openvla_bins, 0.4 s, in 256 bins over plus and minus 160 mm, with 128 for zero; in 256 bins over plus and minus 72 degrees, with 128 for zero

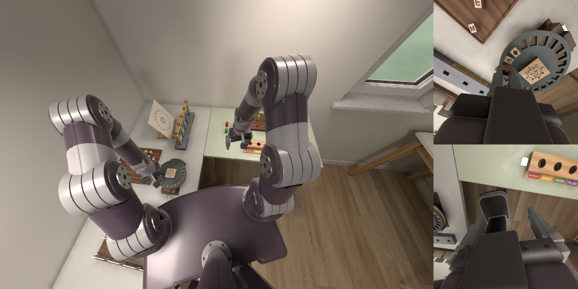R 106 0 746, 0 52 86, 97 -20 12, 94. L -311 180 766, 0 51 86, 88 -40 24, 16. Base. Camera 1648, 0 -52 -86

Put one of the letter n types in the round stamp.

128 128 128 128 128 128 255 127 132 135 128 128 128 0 128 128 128
